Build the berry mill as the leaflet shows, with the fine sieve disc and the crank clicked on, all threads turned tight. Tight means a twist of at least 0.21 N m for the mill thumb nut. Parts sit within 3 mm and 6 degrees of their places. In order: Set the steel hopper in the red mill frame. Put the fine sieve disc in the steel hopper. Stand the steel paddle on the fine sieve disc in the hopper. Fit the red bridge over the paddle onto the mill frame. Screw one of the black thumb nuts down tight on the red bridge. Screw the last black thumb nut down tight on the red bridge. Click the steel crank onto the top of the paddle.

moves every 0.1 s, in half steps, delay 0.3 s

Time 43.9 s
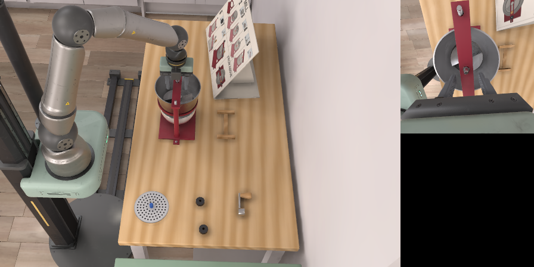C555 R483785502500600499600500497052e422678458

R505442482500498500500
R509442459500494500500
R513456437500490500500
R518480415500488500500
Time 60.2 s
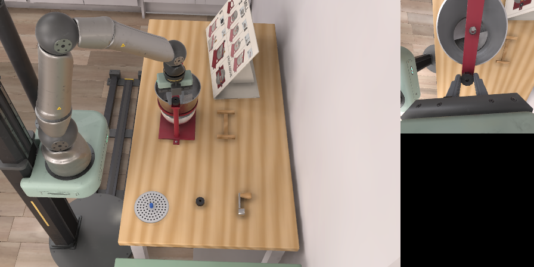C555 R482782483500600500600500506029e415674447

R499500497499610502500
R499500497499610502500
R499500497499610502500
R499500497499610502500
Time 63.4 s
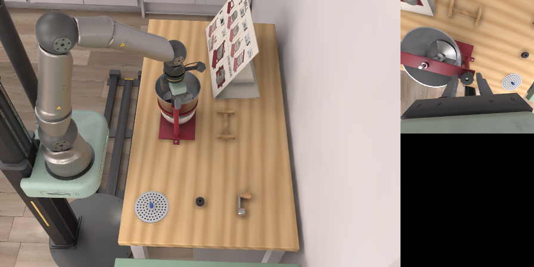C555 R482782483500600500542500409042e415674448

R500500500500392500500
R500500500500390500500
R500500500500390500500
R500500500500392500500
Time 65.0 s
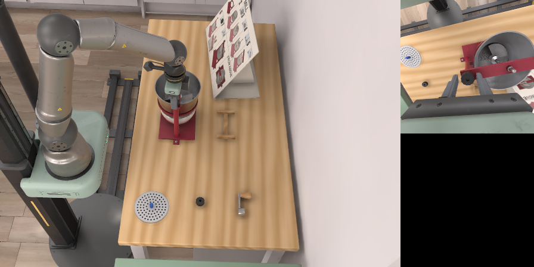C555 R482782482499600500515500599042e416674447

R498500499500500500492
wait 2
R498500499500546500500
R498500499500594500500
R498500499500608500500
R498500499500610500500
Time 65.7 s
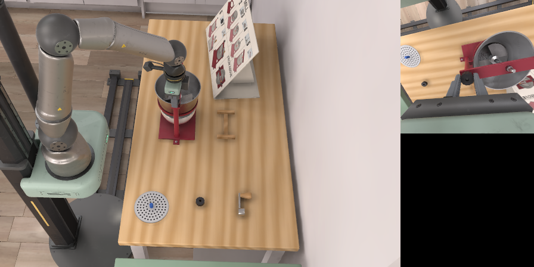C555 R483782483500600500519500598029e415674446

R498500499500610500500
R498500499500612500500
R498500499500612500500
R498500499500610500500
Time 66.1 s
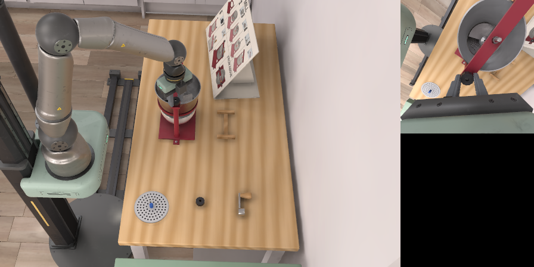C555 R482782483500600500584500554029e415674447

R498500499500610500500
R500500500500610500500
R500500500500610500500
R500500500500610500500
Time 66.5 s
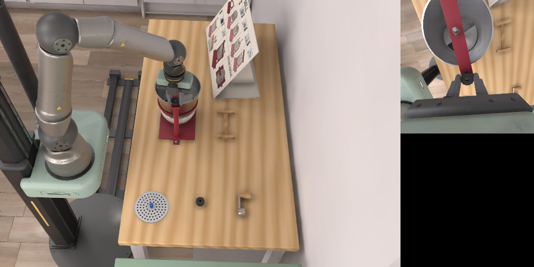C555 R482782483500600500596500473029e415674448

R500500500500610500500
R501500498500610500500
R501500498500610500500
R501500498500610500500
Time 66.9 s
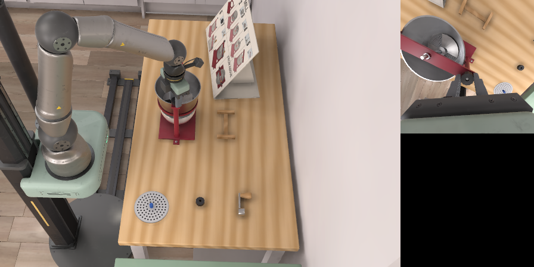C555 R482782483500600500544500410029e414674449

R501500498500610500500
R501500498500608500500
R501498498500608500500
R501498498500610500500
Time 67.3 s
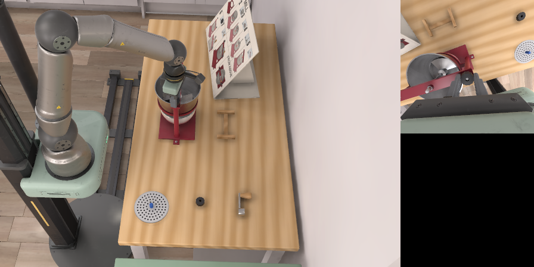C555 R482782483500600500463500407029e414674450

R501498498500610500500
R499498497500606500500
R499498497500584500500
R499498497500558500513
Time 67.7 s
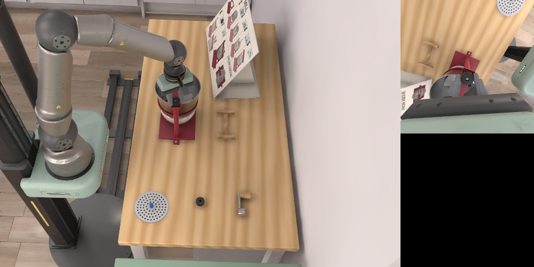C555 R482782483500600500406500465029e414674450

R499498497500532500500
hold
hold
R500500500500492500500
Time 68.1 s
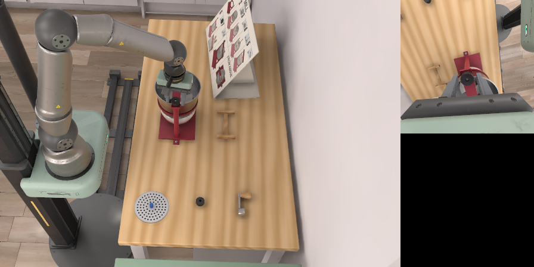C555 R482782482500600500402500521042e413674451

R500500500500456500500
R500500500500418500500
R500500500500404500500
R500500500500400500500
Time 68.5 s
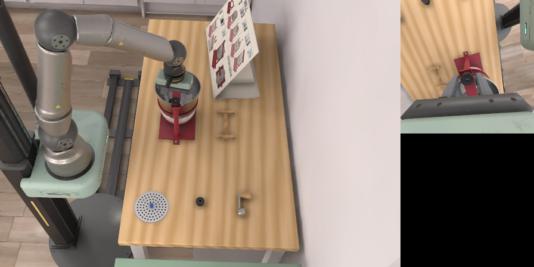C555 R482782482500600500401500516042e413674451

R500500500500400500500
R500500500500400500500
R500500500500400500500
R500500500500400500500
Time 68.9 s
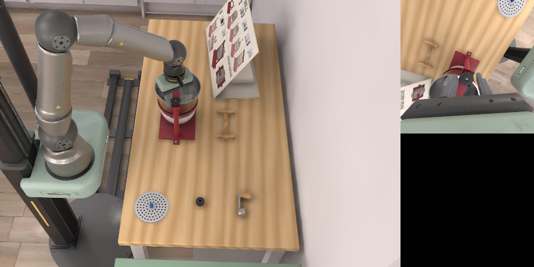C555 R482782482500600500416500445042e414674450

R500500500500400500500
R499500502500400500500
R500500500500400500500
R500500500500400500500
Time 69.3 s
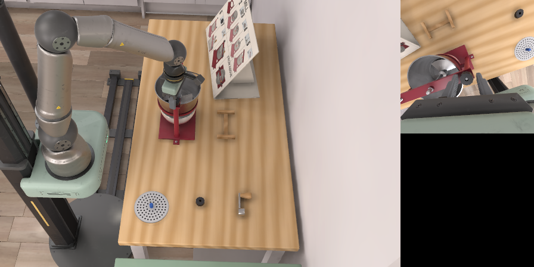C555 R482782482500600500477500403042e414674449

R500500500500400500500
R500500500500400500500
R500500500500400500500
R501500498500400500500
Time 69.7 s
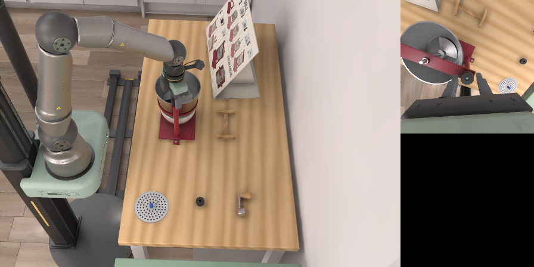C555 R482782483500600500551500414042e414674448

R500500500500400500500
R500500500500400500500
R500500500500400500500
R500500500500400500500
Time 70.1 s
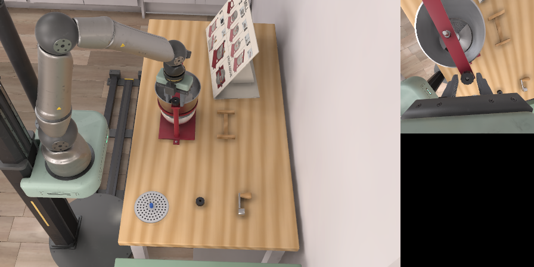C555 R482782482500600500597500474042e415674448

R500500500500400500500
R500500500500400500500
R500500500500400500500
R500500500500404500500
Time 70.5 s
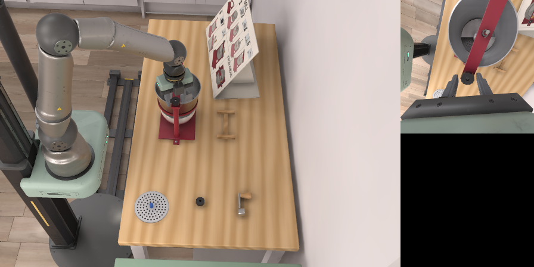C555 R482782483500600500587500548042e415674447

R500500500500420500500
R500500500500444500500
R500500500500470500500
hold
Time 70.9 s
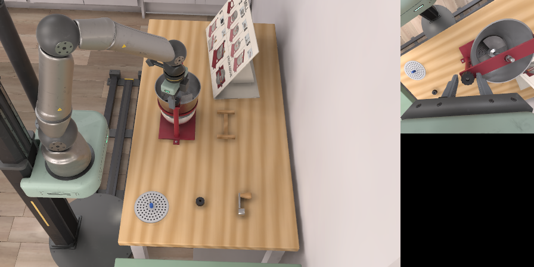C555 R482782482500600500533500595042e416674446

hold
R500500500500502500480
hold
hold
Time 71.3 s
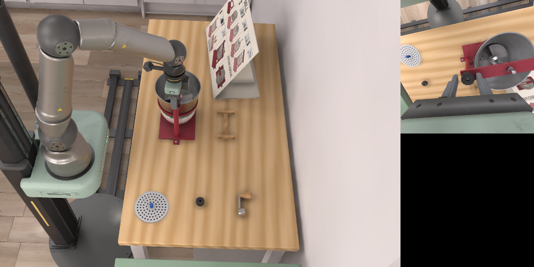C555 R482782482500600500513500599042e416674446

hold
R501500498500500500500
R501500498500500500492
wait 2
R501500498500546500500
R501500498500592500500
R501500498500608500500
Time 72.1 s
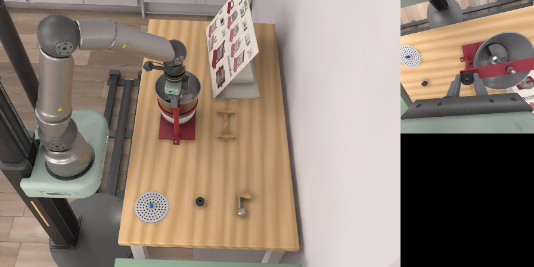C555 R482782483500600500514500599029e416674446

R501500498500610500500
R501500498500610500500
R501500498500610500500
R499500497500610500500
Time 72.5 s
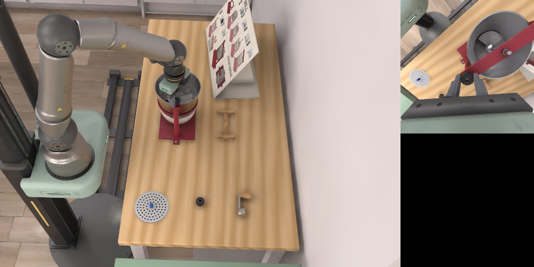C555 R482782483500600500563500578029e416674446

R499500497500610500500
R499500497500610500500
R499500497500612500500
R499500497500612500500
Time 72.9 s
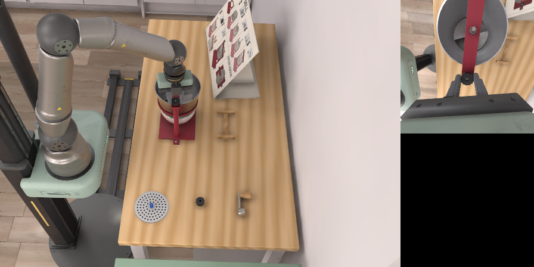C555 R482782483500600500600500506029e415674447

R499500497500610500500
R499500497500610500500
R499500497500610500500
R499500497500610500500
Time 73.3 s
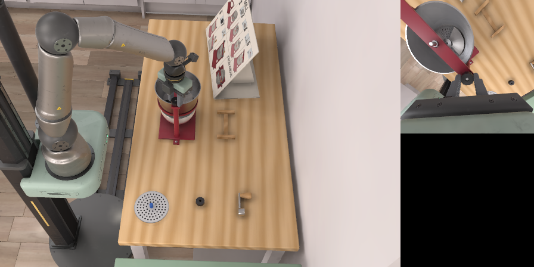C555 R482782483500600500571500430029e415674448

R499500497500610500500
R498500499500610500500
R498500499500610500500
R498500499500610500500
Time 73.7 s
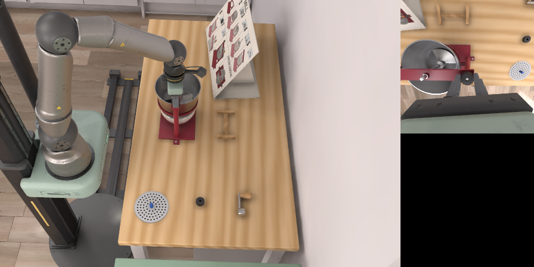C555 R483782483500600500496500400029e414674449

R498500499500612500500
R498500499500610500500
R498498499500610500500e496500511
R498498499500610500500
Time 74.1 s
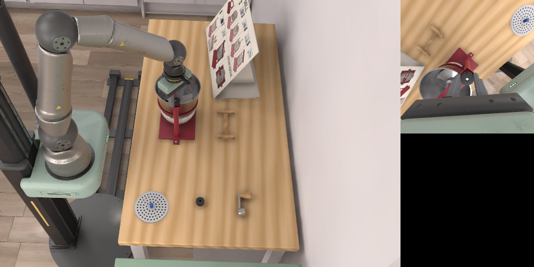C555 R482782483500600500424500435029e414674449

R498498499500606500500
R500498500500586500500
R500498500500564500500
R500500500500538500500
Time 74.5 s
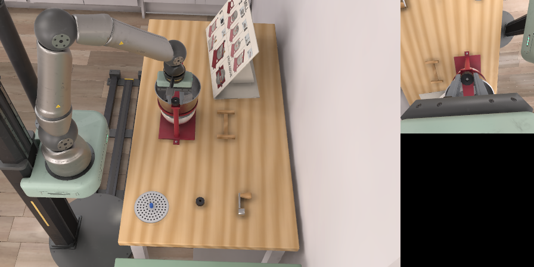C555 R482782483500600500401500512029e413674451

hold
hold
R500500500500502500512
hold
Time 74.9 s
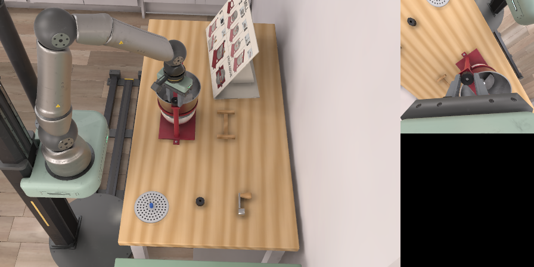C555 R482782483500600500417500556030e413674452

hold
hold
hold
hold
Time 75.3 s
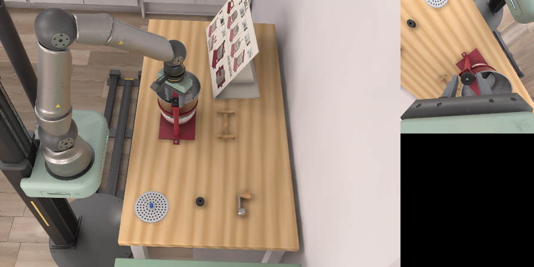C555 R482782483500600500418500557042e413674452

R501488498
R502476494500498500500
R507470477500484500500
R514470456500468500500
R521490433500448500500
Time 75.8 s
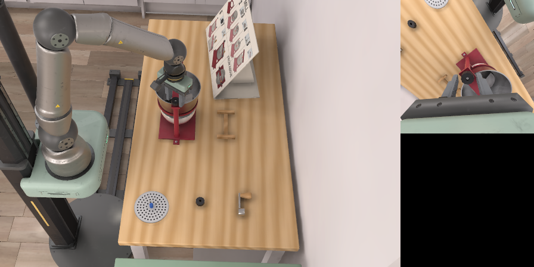C555 R482780482500600500418500557042e413674451

R527516418500430500504
R529536413500422500500
R526546414500420500503
R526554416500418500500
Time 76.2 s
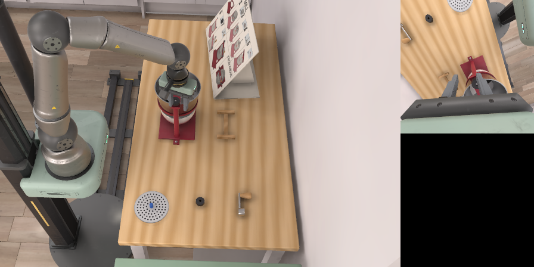C555 R486777471500600500404500529042e411673448

R528556416500418500503
R528558416500418500500
R527558418500418500500
R526560420498418499500
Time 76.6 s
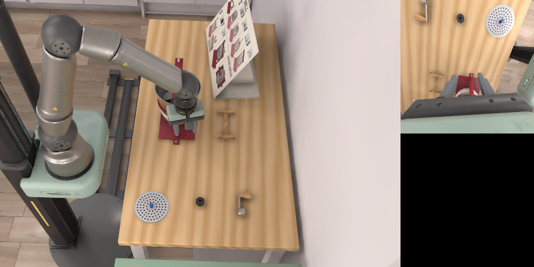C555 R492787452500600500405500469052e418675447

R525562422499418497500
R523564423500418500500
R522566425500420500500
R522568431501426498500
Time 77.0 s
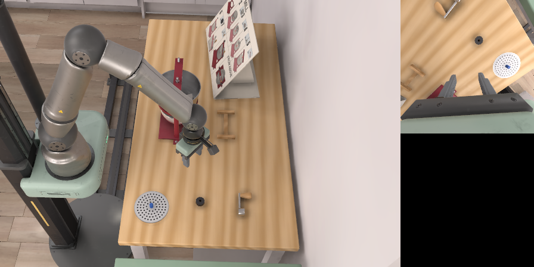C555 R498801434500600500441500419052e431679443

R519566439500436500500
R514552458498458499500
R507534475498478499500
R504516489501490498500
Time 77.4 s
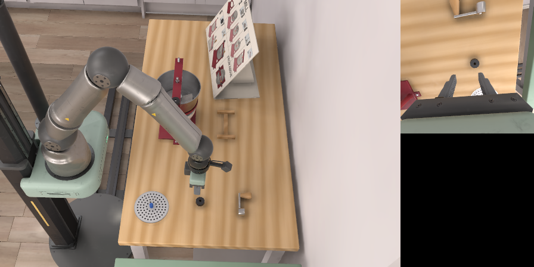C555 R503816418500600501495501400052e445687432

hold
hold
hold
R500506500498506499500
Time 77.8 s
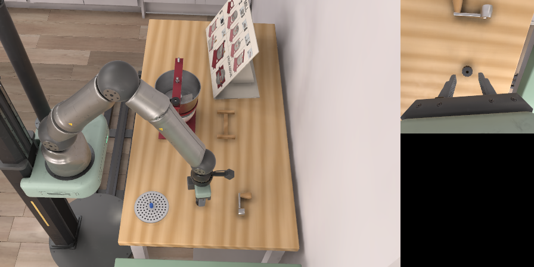C555 R505822413500600501512501401052e451692426

R500516500498510499500
R499530502500516500500
R499540502501520503493
R500538500500514500500
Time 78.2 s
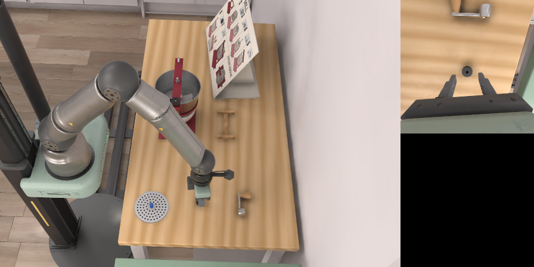C555 R505823413500600500509500400052e451692426

R500532500500508500497
R498520499500504500500
R500512500
hold
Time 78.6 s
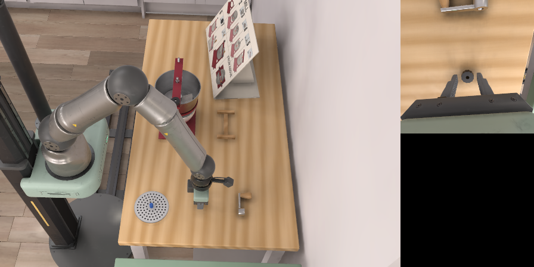C555 R505831413500600500498500400043e457696426

hold
R500500500500500500479
hold
hold
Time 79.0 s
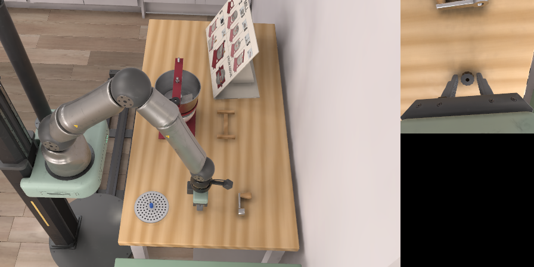C555 R505833413500600500496500400043e458698426

hold
R500500500500500500492
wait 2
R502492501
R503482503500498500500
R505462515500490500500
R508444529500480500500
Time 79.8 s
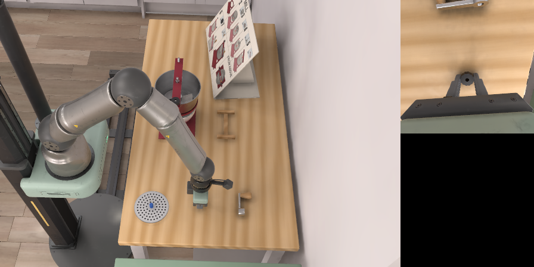C555 R505833413500600500496500400029e458698426

R516434549500460500500
R521434568500440500500
R521438579500428500500
R519442584500424500500
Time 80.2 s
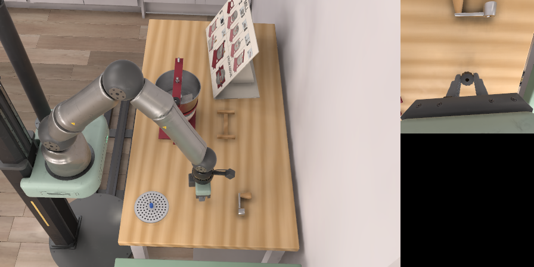C555 R506824418500600500508500400029e454694428

R517446590500422500500
R514450593500422500500
R509452593500422500500
R505454594500422500500
